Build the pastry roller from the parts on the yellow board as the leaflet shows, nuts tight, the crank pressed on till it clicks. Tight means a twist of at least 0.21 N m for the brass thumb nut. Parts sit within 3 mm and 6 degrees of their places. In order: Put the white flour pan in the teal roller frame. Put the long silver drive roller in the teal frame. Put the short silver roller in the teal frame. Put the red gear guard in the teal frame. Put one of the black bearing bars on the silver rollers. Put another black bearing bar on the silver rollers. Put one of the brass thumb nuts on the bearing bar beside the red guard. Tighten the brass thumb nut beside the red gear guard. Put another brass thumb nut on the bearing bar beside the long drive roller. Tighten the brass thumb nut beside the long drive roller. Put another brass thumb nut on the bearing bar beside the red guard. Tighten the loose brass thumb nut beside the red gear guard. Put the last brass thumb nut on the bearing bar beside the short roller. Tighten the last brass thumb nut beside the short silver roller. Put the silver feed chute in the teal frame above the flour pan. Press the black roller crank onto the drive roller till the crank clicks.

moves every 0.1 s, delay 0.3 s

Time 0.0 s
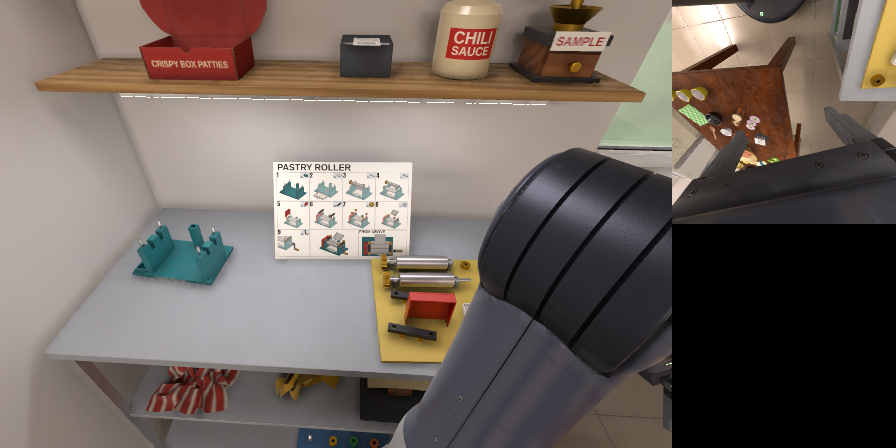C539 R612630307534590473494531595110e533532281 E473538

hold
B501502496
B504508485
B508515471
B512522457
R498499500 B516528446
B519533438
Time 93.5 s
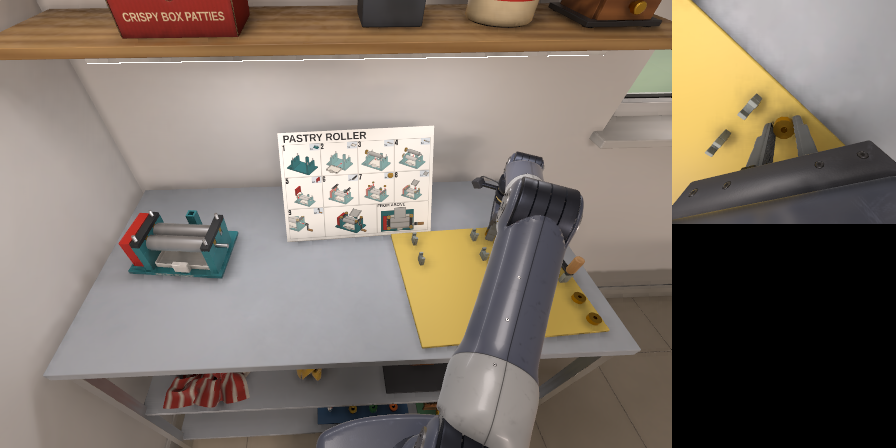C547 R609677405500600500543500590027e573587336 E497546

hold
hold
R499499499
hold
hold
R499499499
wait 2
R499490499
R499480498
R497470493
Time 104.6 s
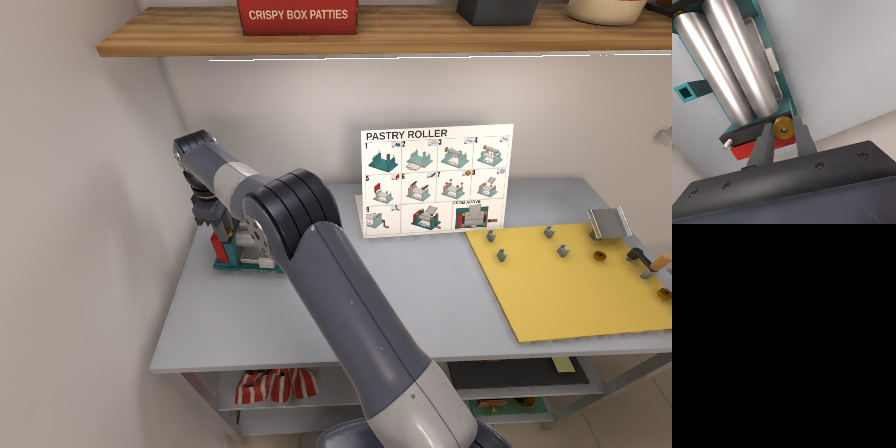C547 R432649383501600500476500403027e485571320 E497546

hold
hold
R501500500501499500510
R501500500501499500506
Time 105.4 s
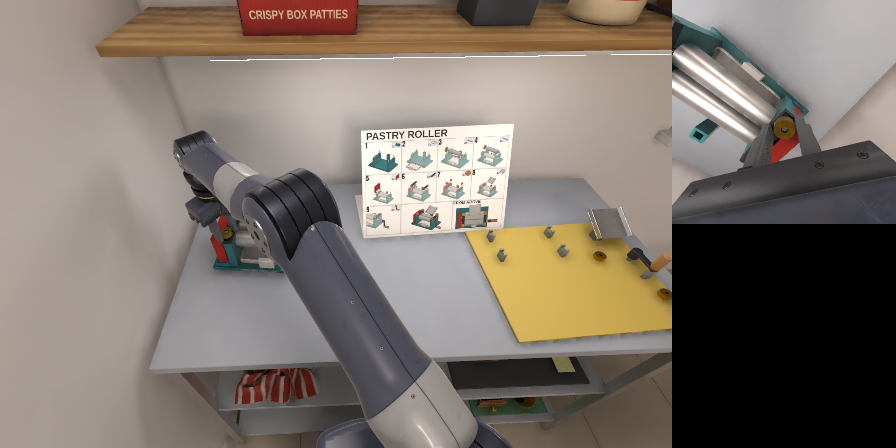C547 R433650383501600500441501419033e485571319 E497546

R501499499500459500500
R501498499500451500500
R501498499500449500500
R501499499500448500500
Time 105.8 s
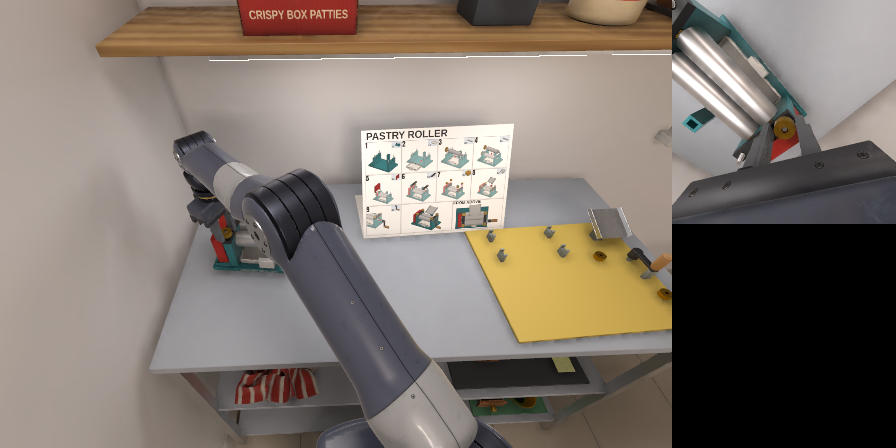C547 R433650383501600500470500405033e485571319 E497546

R501499499500449500500
R501499499500449500500
R501499499500448500500
R501499499500448500500
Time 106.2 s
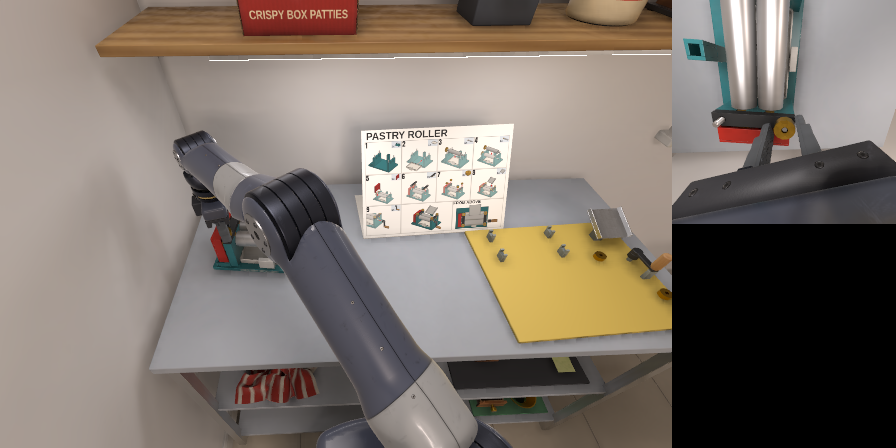C547 R433650383501600500546500411033e485571319 E497546

R501499499500449500500
R502499499500448500500
R501499499500448500500
R501498499500448500500
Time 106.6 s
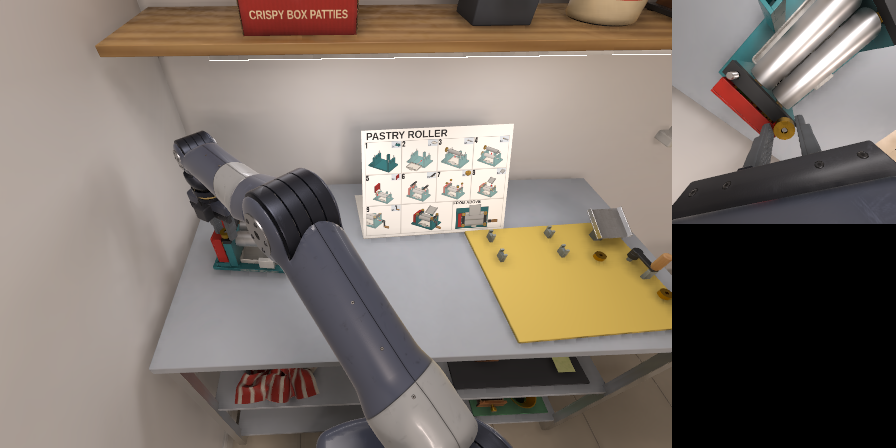C547 R433650383501600500595500469033e485571319 E497546

R501499499500449499500
R501499499500449499500
R501499499500449500500
R501499499500448500500
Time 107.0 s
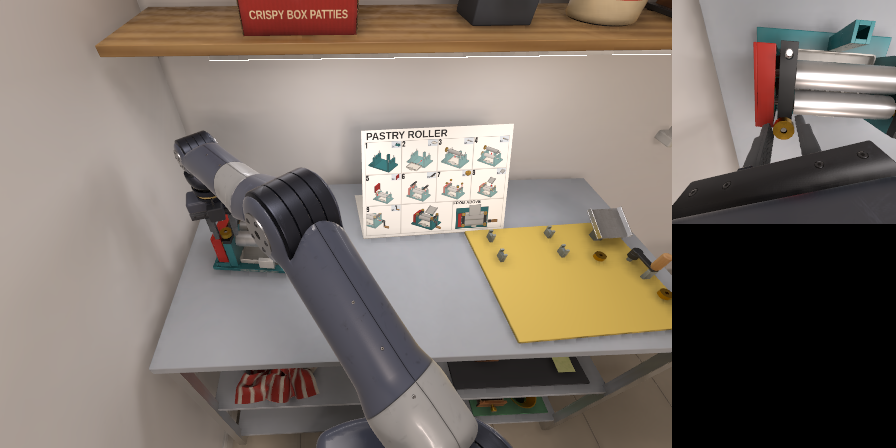C547 R433650383500600500593500538033e485571319 E497546

R501499499500448500500
R501499499500448500500
R501499499500448500500
R501499499500449500500
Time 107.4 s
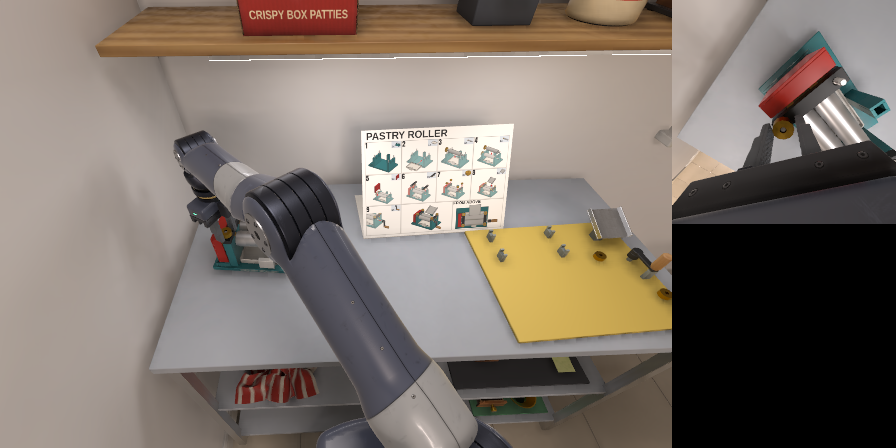C547 R433650383501600500530500595033e485571319 E497546

R501499499500449500500
R501499499500449500500
R501499499500448500500
R501499499500449500500
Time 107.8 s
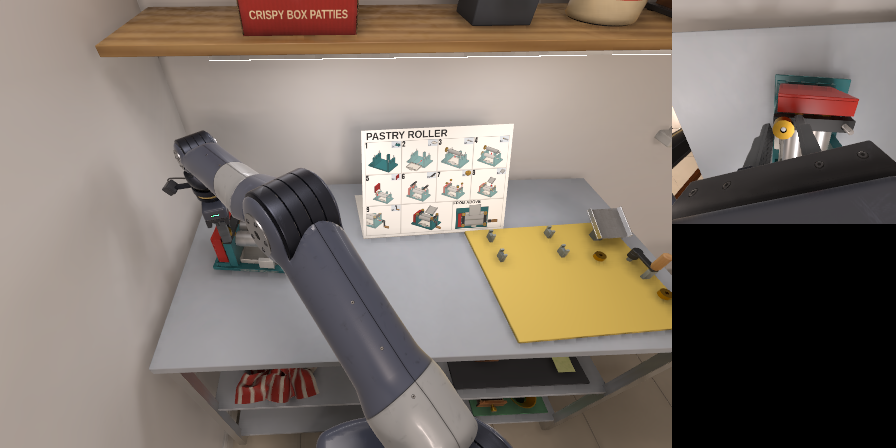C547 R433650383500600500454500589033e485571319 E497546

R501499499500452500500
R501499499500470500500
hold
hold
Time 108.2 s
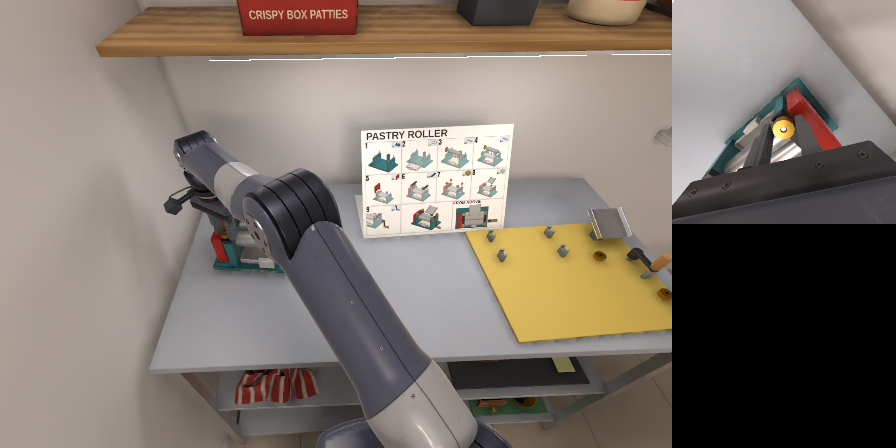C547 R433650383501600500405501532033e485571319 E497546

R502499499501500500467
hold
hold
hold
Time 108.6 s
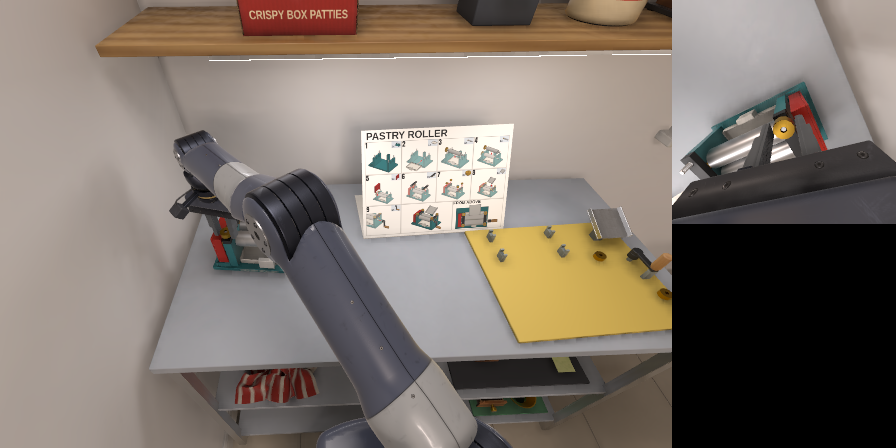C547 R433650383501600500403501523032e485571319 E497546

R501499499500504500500
R501499499500522500500
R501499499500541500500
R501498499500549500500
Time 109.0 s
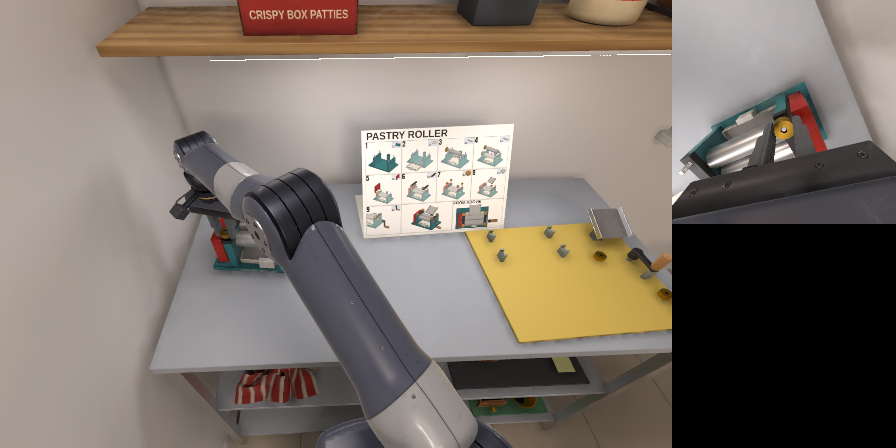C547 R433650383501600500403501526025e485571319 E497546

R501498499500551501500
R501498499500552501500
R501498499500552500500
R501498499500552500500
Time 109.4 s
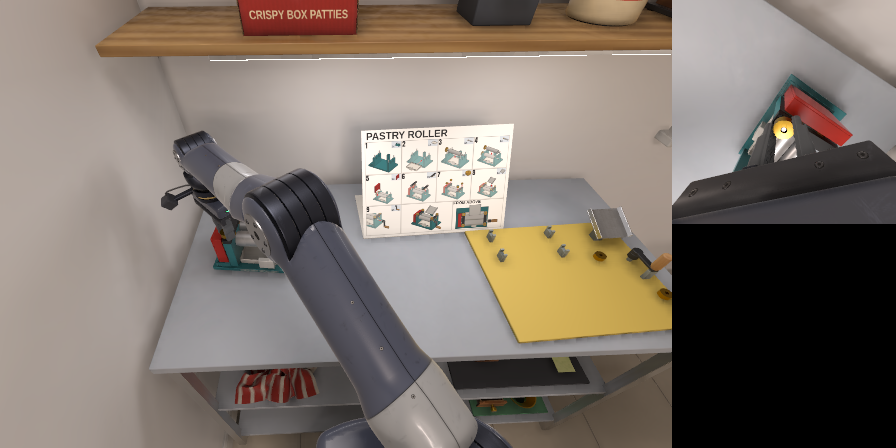C547 R433650383501600500441501581025e485571319 E497546

R501498499500552501500
R501498500501551500500
R501498500500551500500
R501498500501552501500
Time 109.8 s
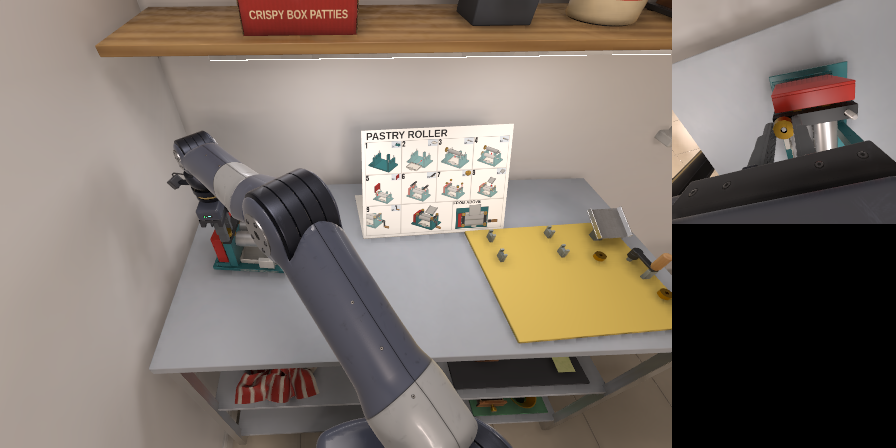C547 R433650383501600500517500599025e485571319 E497546

R501498500501552500500
R501498500500553500500
R501498500501552500500
R501498500501551500500
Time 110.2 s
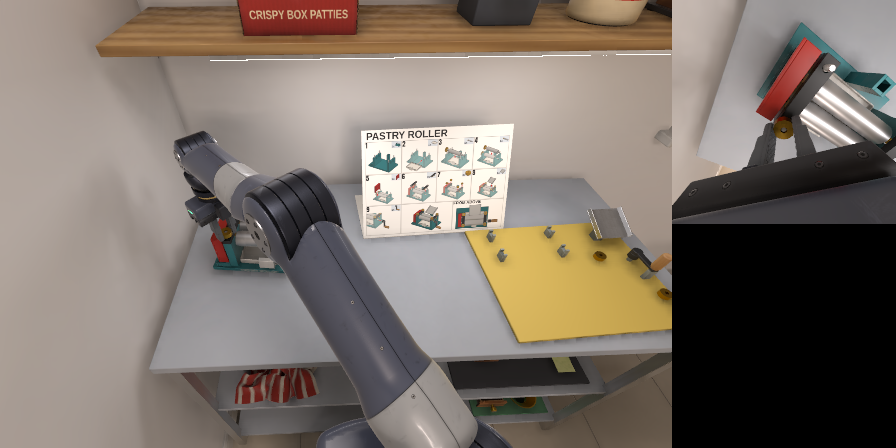C547 R433650383501600499581500558025e485571319 E497546

R501498500501552500500
R502498500501552500500
R502498500501552500500
R502498500501551500500
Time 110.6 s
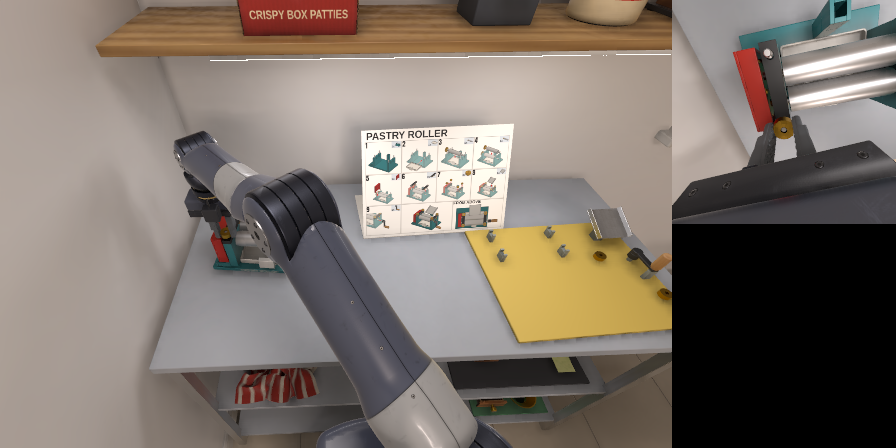C547 R433650383501600499599499484025e485571319 E497546

R502498500501551500500
R502498500500552500500
R502498500500551500500
R502498500501551500500
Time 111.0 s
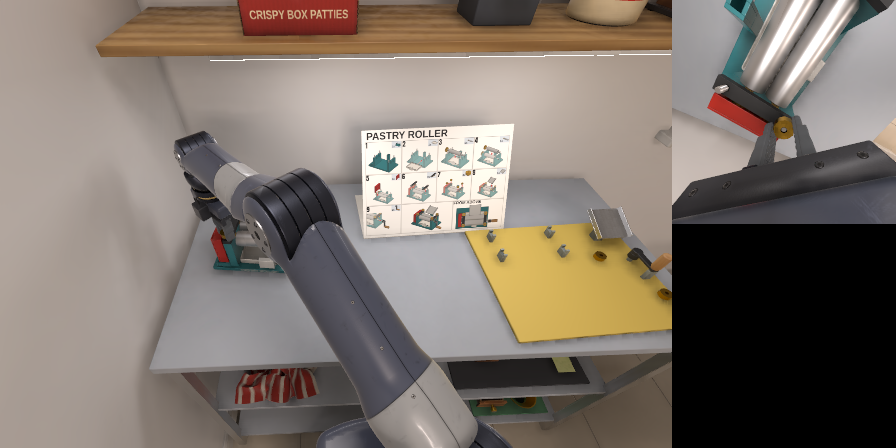C547 R433650383500600500558499419025e485571319 E497546

R502498500501552500500
R502498500500551500500
R502498500500548500500
R502498499500530500500
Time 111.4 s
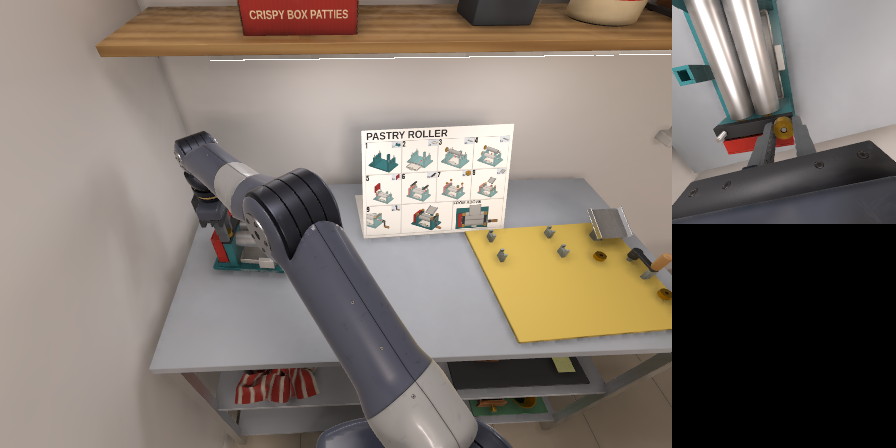C547 R433650383500600500484500401025e485571319 E497546

hold
hold
R502498499500500500500
hold
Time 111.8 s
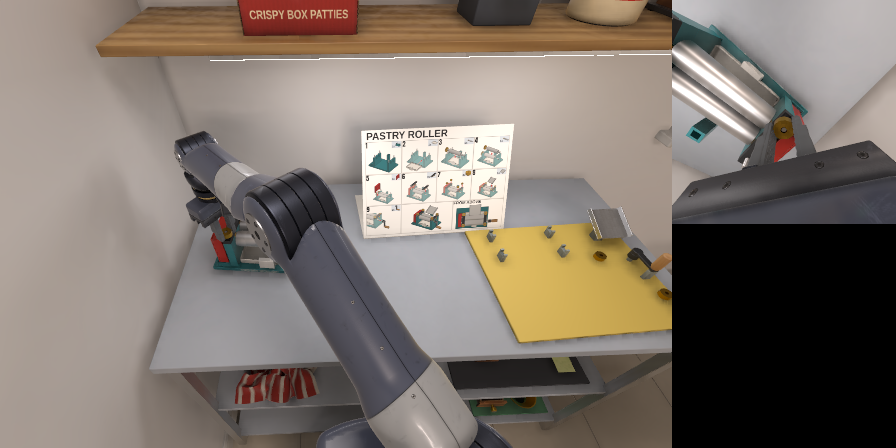C547 R433650383500600500441500419025e485571319 E497546

R502498499500500500510
R502498499500500500508
hold
R501499499
R501499499500496500500
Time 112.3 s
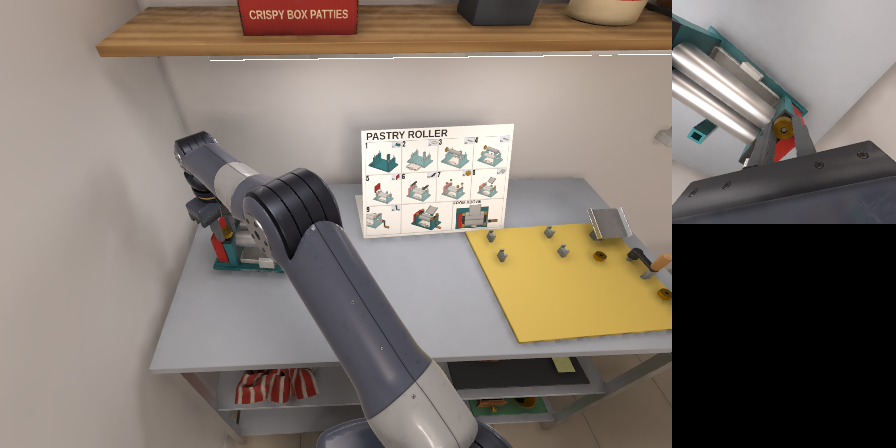C547 R433650383500600500441500419031e485571319 E497546

R501499499500478500500
R501499499500458500500
R501499499500450500500
R501499499500449500500
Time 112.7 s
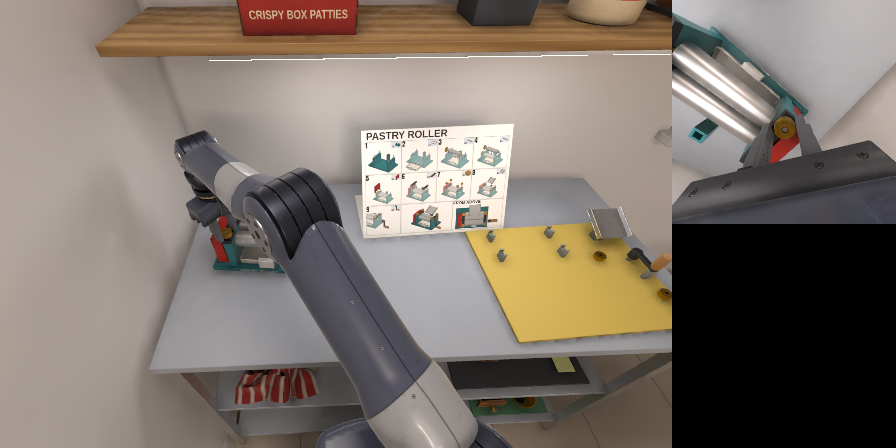C547 R433650383500600500446500416033e485571319 E497546

R501499499500448500500
R501499499500449500500
R501499499500449500500
R501499499500449500500
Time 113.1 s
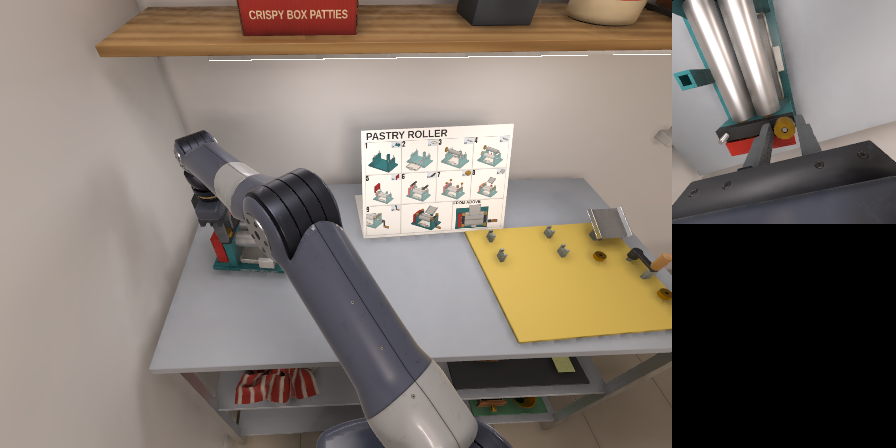C547 R433650383501600500519499402033e485571319 E497546

R501499499500449500500
R501499499500448500500
R501499499500448500500
R501499499500449500500
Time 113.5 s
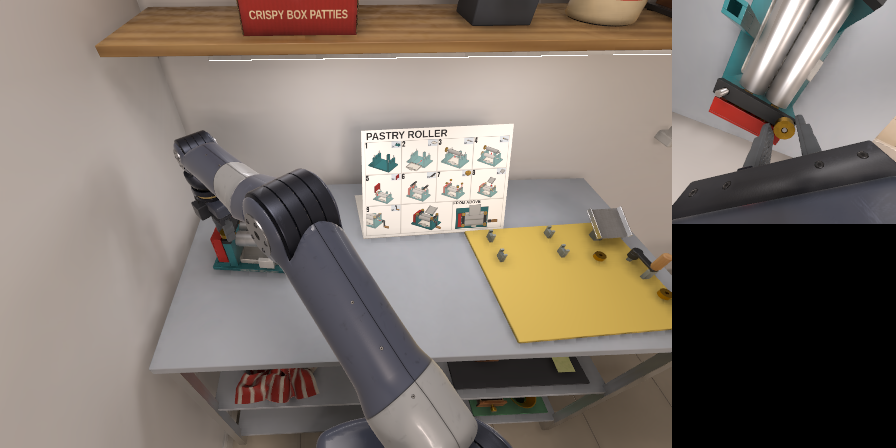C547 R433650383501600500582499443033e485571319 E497546

R501499499500448500500
R501499499500448500500
R501499499500449500500
R501498499500449500500
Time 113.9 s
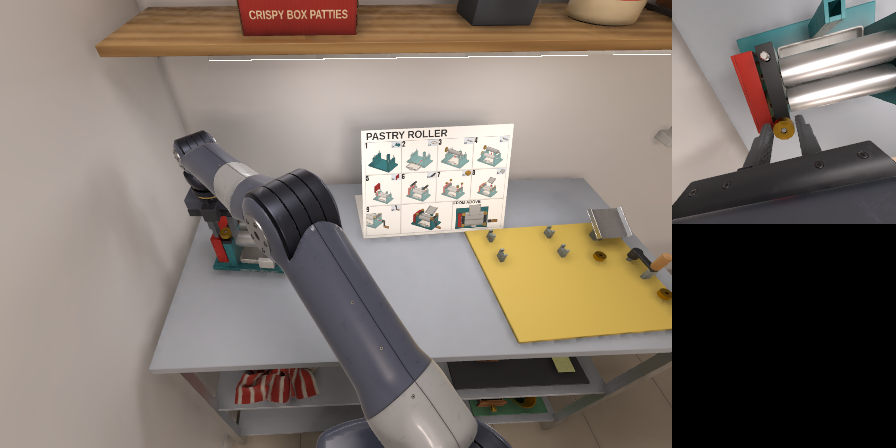C547 R433650383501600500598499519033e485571319 E497546

R501498499500448500500
R501499499500449500500
R501499499500448500500
R501499499500449500500
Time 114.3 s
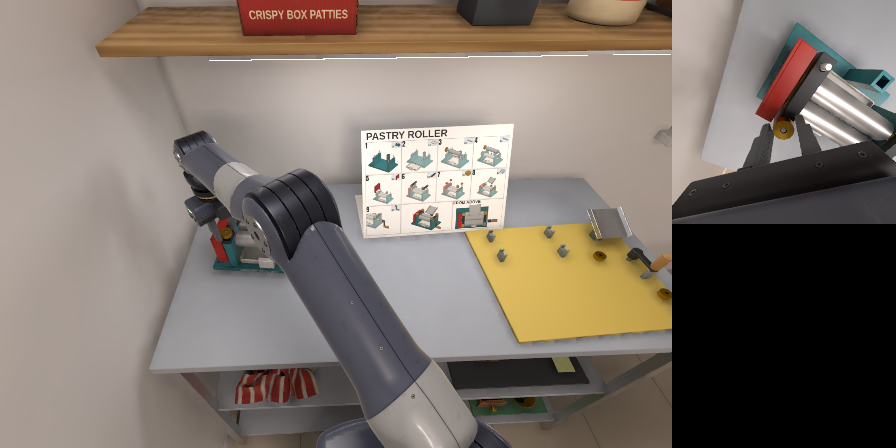C547 R433650383501600500556500583033e485571319 E497546

R501499499500448500500
R502499499500448500500
R502499499500449500500
R501499499500449500500
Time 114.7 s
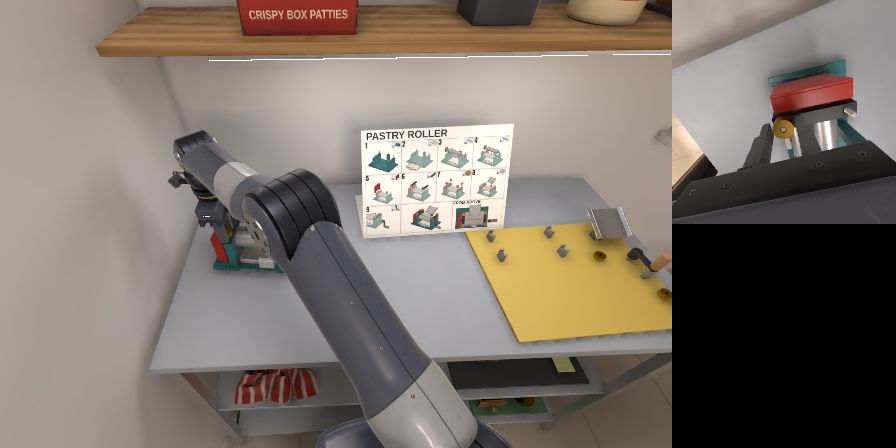C547 R432650383501600500481500598033e485571319 E497546

R501499499500449500500
R501499499500449500500
R501499499500448500500
R501499499500452500500
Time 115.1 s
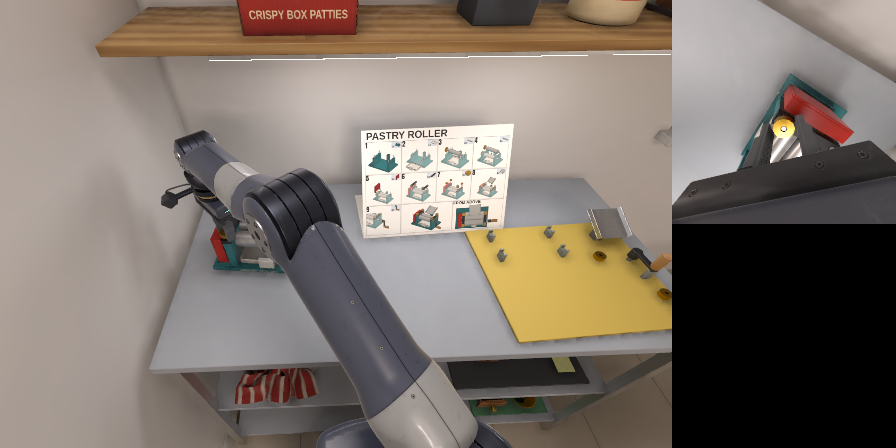C547 R433650383501600500417501556033e485571319 E497546

R501499499500471500500
R501499499500490501500
hold
R501498499501500500467
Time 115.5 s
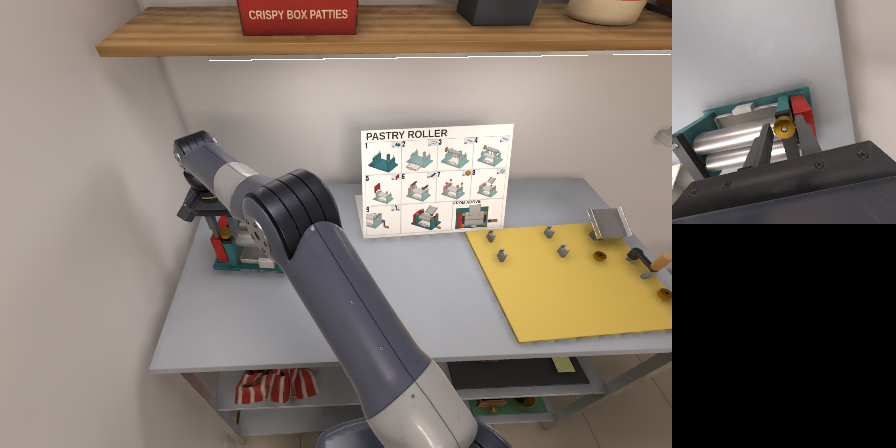C547 R433650383501600500401501488033e485571319 E497546

hold
R501499499500501500500
hold
R502499499500504500500
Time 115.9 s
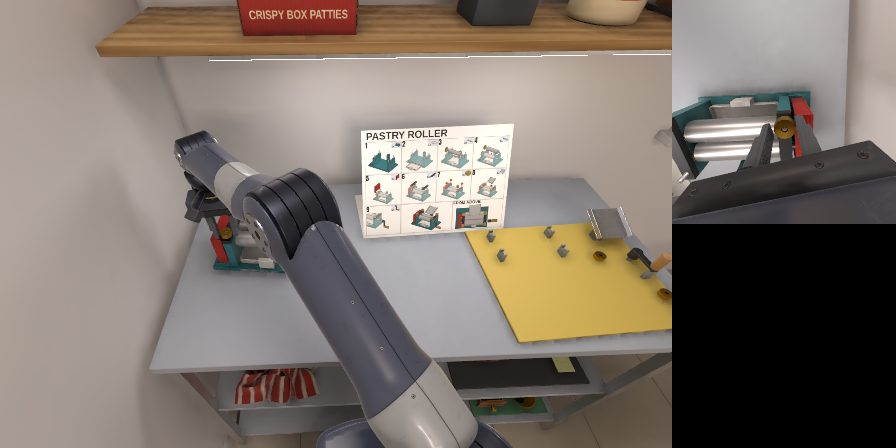C547 R433650383501600500401501484029e485571319 E497546

R501499499500523500500
R501499499500544500500
R501499499500554500500
R501499499500555500500
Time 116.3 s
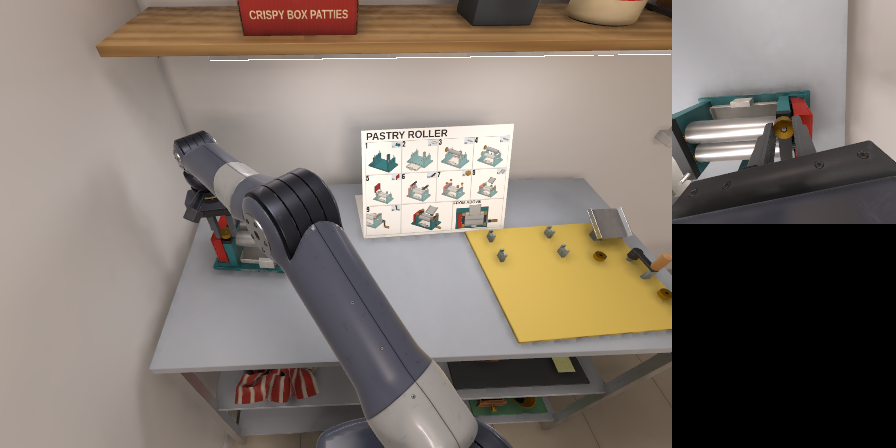C547 R433650383501600500400501491025e485571319 E497546

R501499499500555501500
R501499499500555501500
R501499499500555500500
R501499500500555500500
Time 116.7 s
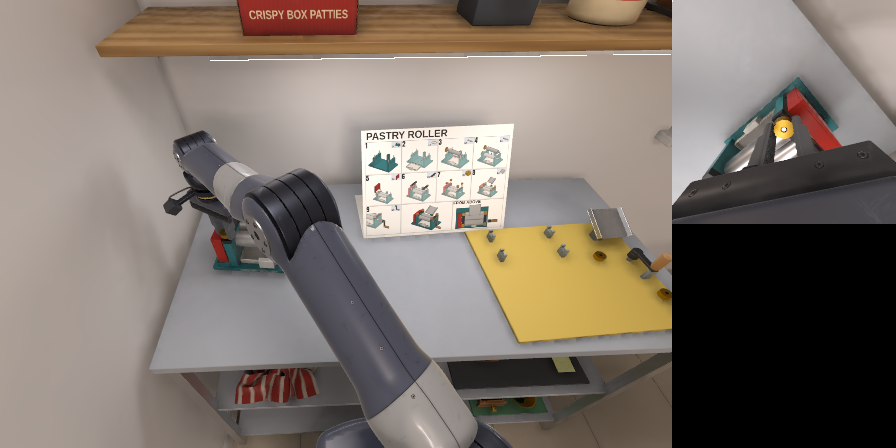C547 R433650383501600500424501565025e485571319 E497546

R501499500501555501500
R501499500501555500500
R501499500501555500500
R501499500501555500500
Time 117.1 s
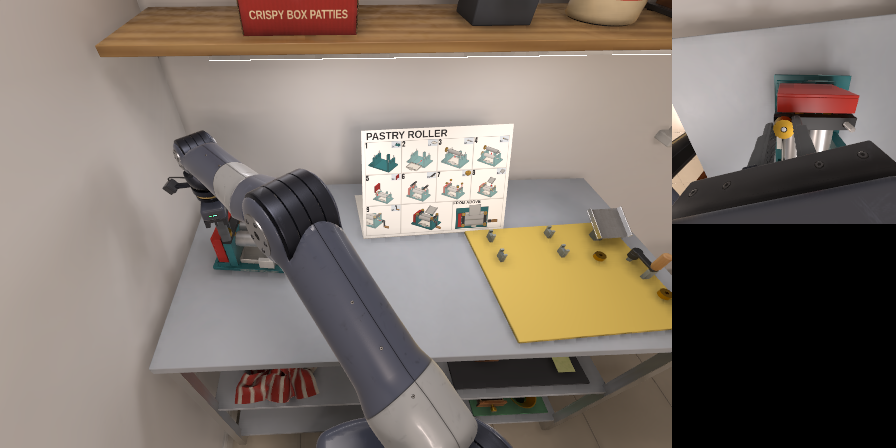C547 R433650383501600499487501599025e485571320 E497546

R501499500501555500500
R501499500501555500500
R501499500501555500500
R501499500501555500500
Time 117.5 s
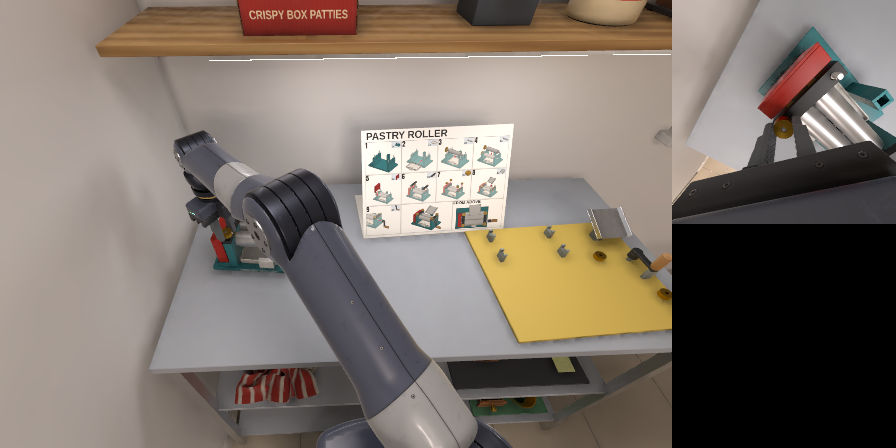C547 R433650383501600499572500569025e485571320 E497546

R502498500501555500500
R502498500501555500500
R502498500501555500500
R502498500500555500500
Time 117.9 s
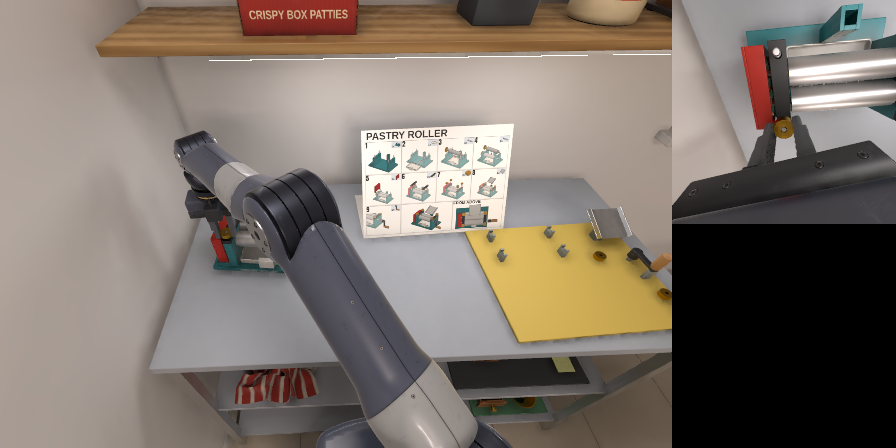C547 R432650383500600499600500504025e485571319 E497546

R502498500500555500500
R502498500500554500500
R502498500500555500500
R502498500500555500500
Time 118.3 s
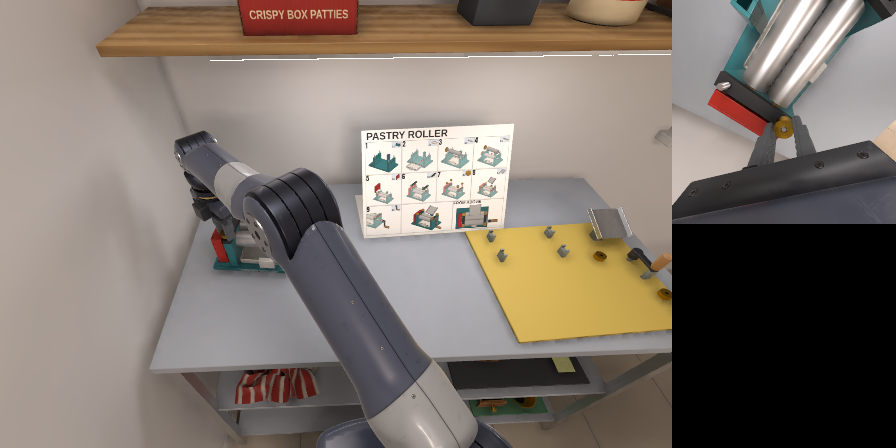C547 R433650383500600500561500421025e485571319 E497546

R502498500500555500500
R502498500500551500500
R502498499500532500500
R502498499500511500500
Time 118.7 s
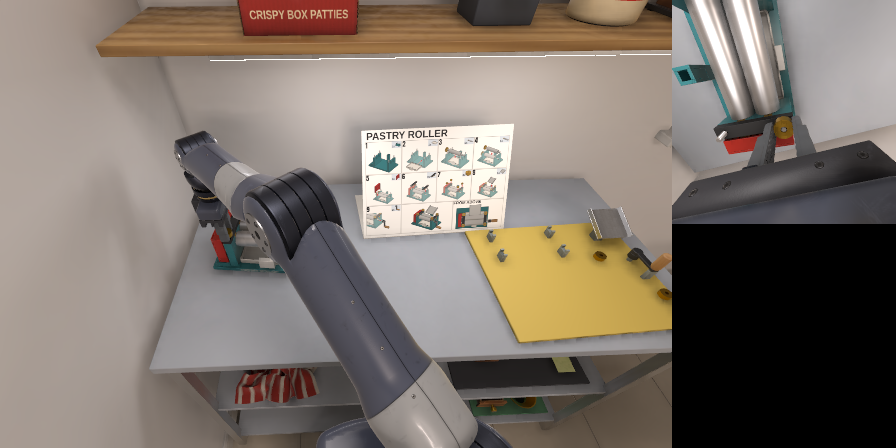C547 R433650383500600500483500401025e485571319 E497546

hold
hold
R502498500500500500510
R502498500500500500508
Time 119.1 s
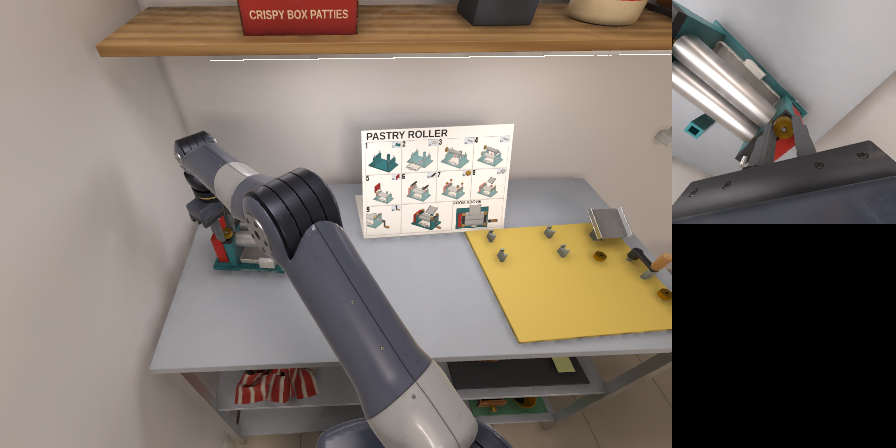C547 R433650383500600500447500415025e485571319 E497546

hold
hold
R500499498500488500500
R501499498500467500500
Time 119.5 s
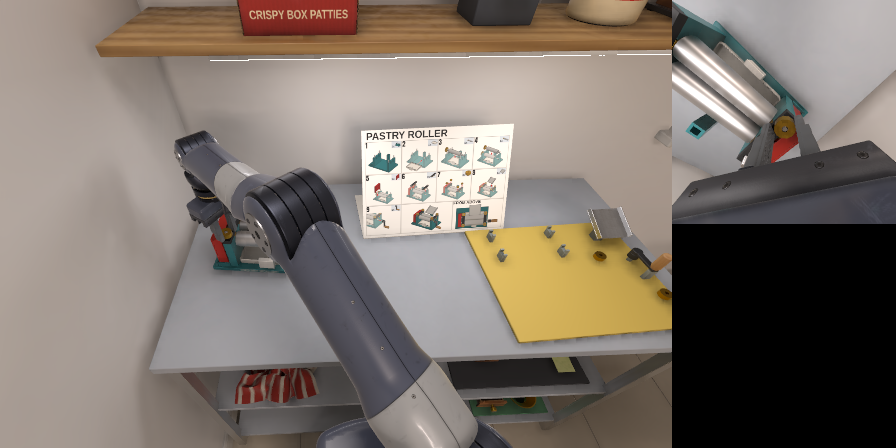C547 R433650383500600500446500416033e485571319 E497546

R501499499500453500500
R501499499500449500500
R501499499500448500500
R501499499500448500500
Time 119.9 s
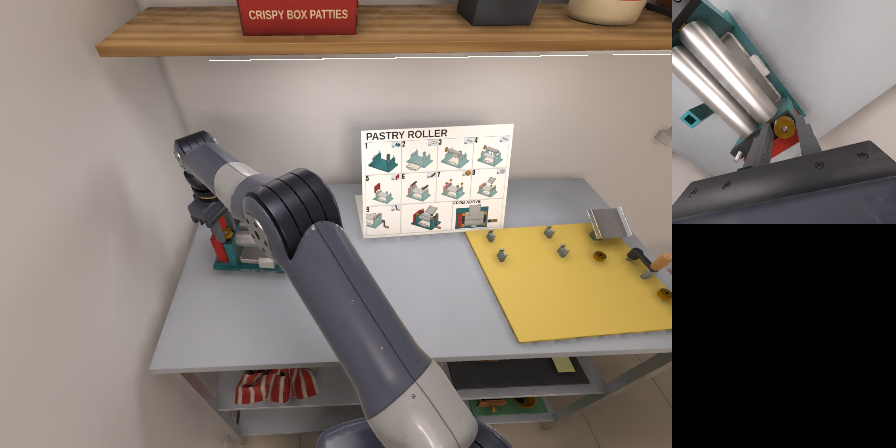C547 R433650383500600500476500403033e485571319 E497546

R501499499500449500500
R501499499500448500500
R501499499500449500500
R501499499500449500500
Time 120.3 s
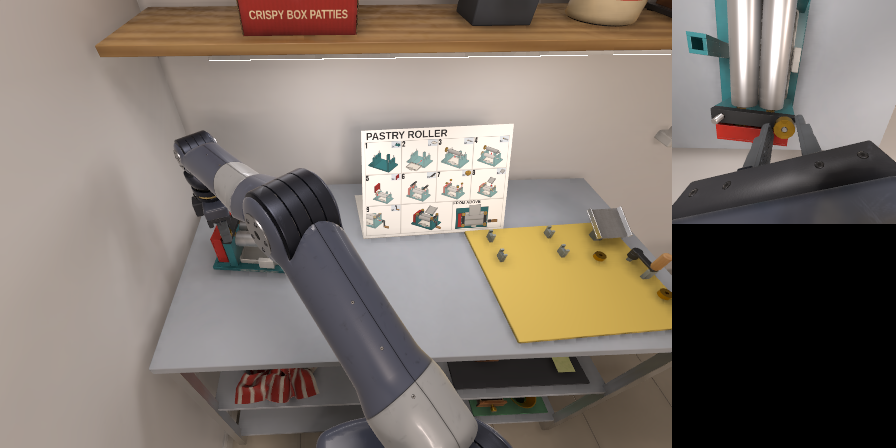C547 R433650383501600500552499415033e485571319 E497546

R501499499500448500500
R501499499500449500500
R501499499500448500500
R501499499500448500500
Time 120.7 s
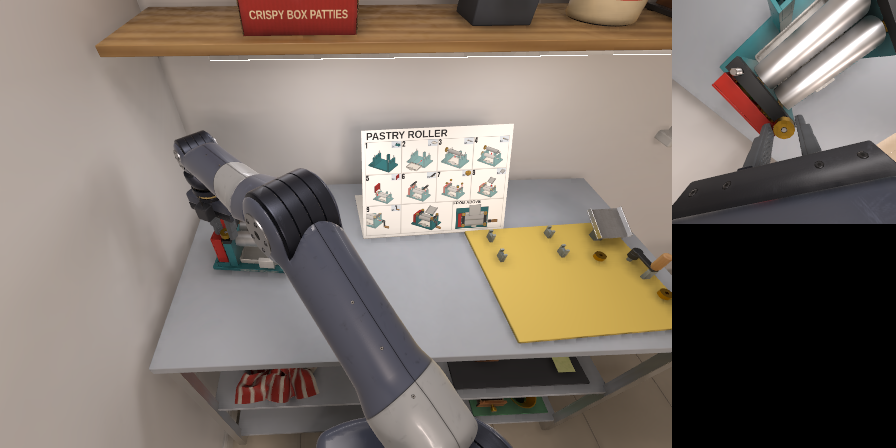C547 R433650383501600500597499476033e485571319 E497546

R501499499500449500500
R501499499500449500500
R501499499500448500500
R501499499500449500500
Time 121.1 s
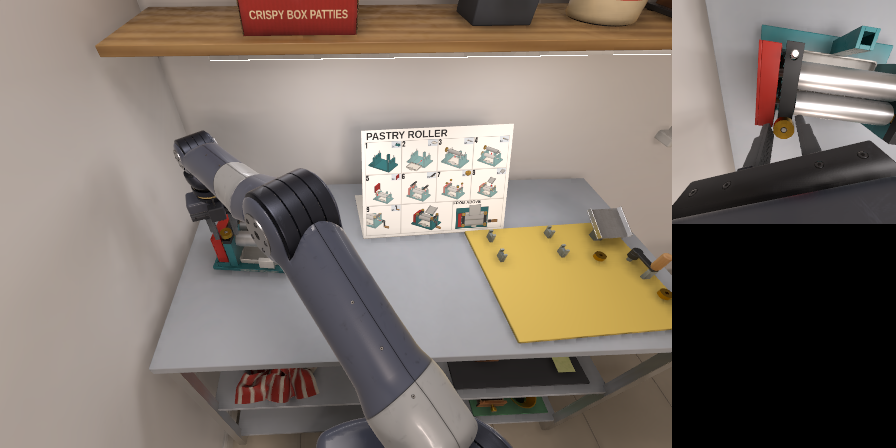C547 R433650383501600500590499544033e485571319 E497546

R501498499500449500500
R501498499500448500500
R502499499500449500500
R502499499500448500500
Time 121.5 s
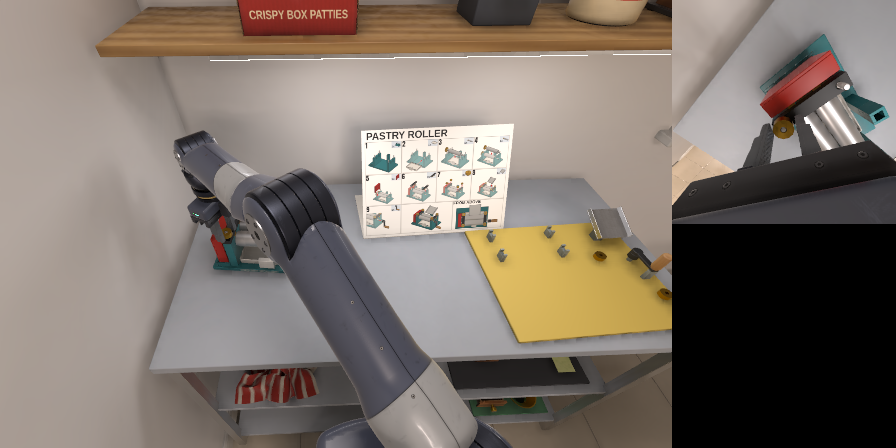C547 R433650383501600500524500597033e485571319 E497546

R501499499500449500500
R501499499500448500500
R501499499500448500500
R501499499500448500500
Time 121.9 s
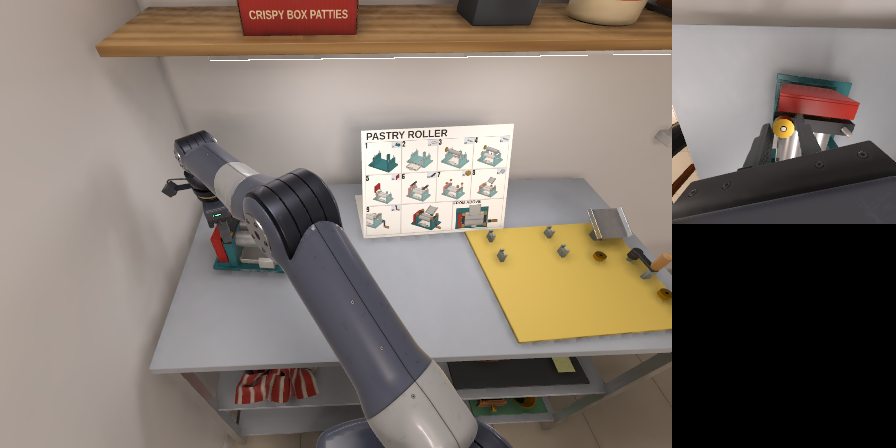C547 R433650383501600500448501586033e485571319 E497546

R501499499500449500500
R501499499500448500500
R501499499500460501500
R501499499500481501500
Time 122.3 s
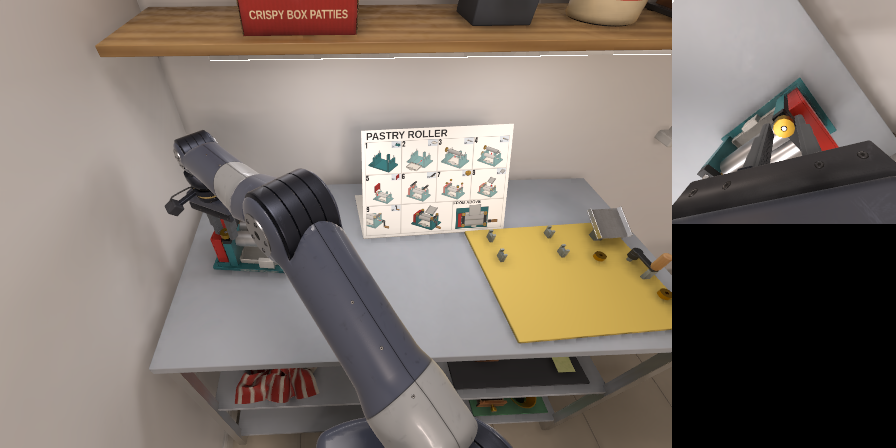C547 R433650383501600499403501523033e485571319 E497546

hold
R501499499501500500500
R501499499501500500467
hold
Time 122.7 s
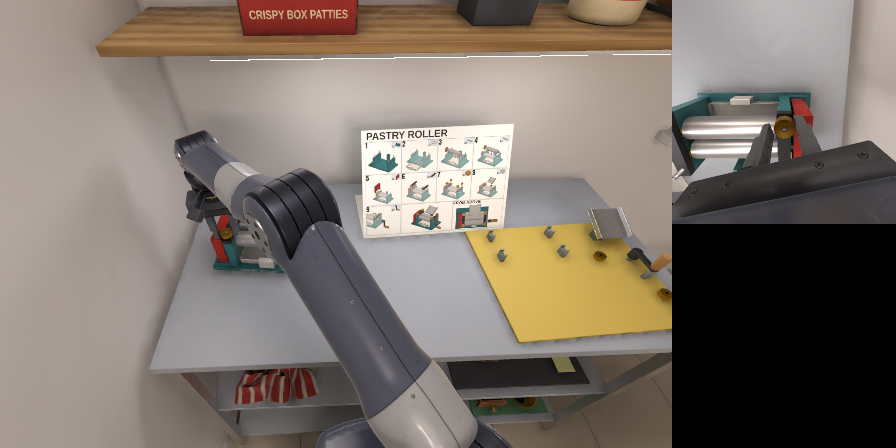C547 R433650383500600499403500478033e485571319 E497546

hold
hold
hold
hold
